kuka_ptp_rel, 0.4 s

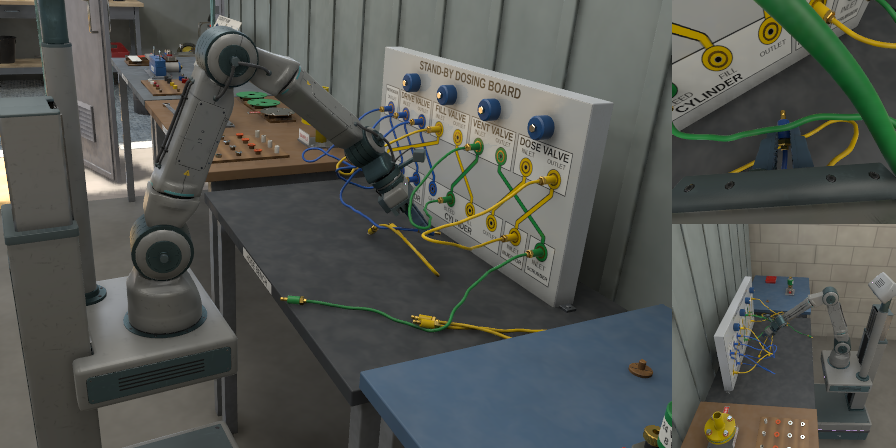R joints 9 15 7 114 -55 25 76, 607 -103 74, 53 -35 -77, -55 -84 0, 14. Torso joints 330. Base. Camera -189 -1175 604, 44 82 -37, 89 -46 4

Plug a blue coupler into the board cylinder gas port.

PTP_REL {A1 -0.04, A2 -13.22, A3 -2.59, A4 17.46, A5 -4.66, A6 -7.71, A7 0.78}
GRIP(0.0)
